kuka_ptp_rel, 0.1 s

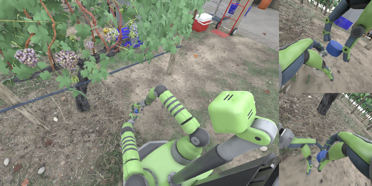R joints -4 78 -27 84 -58 -28 31, 698 -212 143, 1 0 -100, 86 51 0, 65, tips 15 0 145, 23 80 144, 6 81 144. L joints -13 116 -4 43 156 34 -118, 690 -217 60, 12 -81 -57, -99 -14 0, 76, tips 15 6 145, 23 -84 144, 6 -87 145. Torso joints 26. Camera 29 299 1438, 51 -40 -76, -56 -83 6

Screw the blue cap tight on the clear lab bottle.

R: PTP_REL {A1 -0.60, A2 2.28, A3 -3.56, A4 -4.22, A5 -7.42, A6 -6.49, A7 2.22}
R: GRIP(65.6)
L: PTP_REL {A1 0.05, A2 0.24, A3 -0.01, A4 -0.38, A5 -0.13, A6 -0.12, A7 0.12}
L: GRIP(61.3)
SET_torso({t1 1.1})
